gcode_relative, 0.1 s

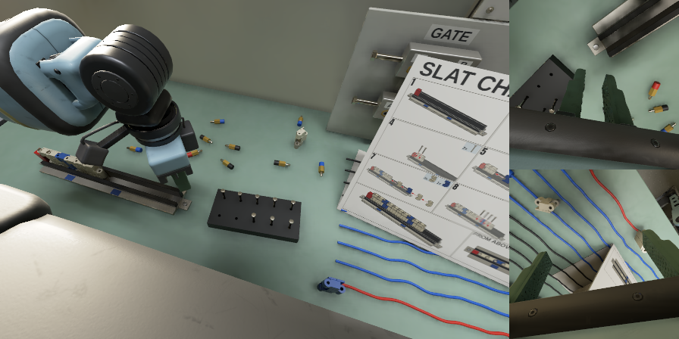R 338 -574 156, 1 1 -100, -86 51 0, 110. L 363 216 96, 0 1 -100, 74 67 0, 22. Base. Head 17 54. Camera 189 21 436, 56 17 -81, 30 -95 0

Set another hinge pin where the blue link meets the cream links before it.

T2 G91 G1 X-1.3 Y-22.4 Z-1.3 A0.4 B-0.4 C4.5 S22.2
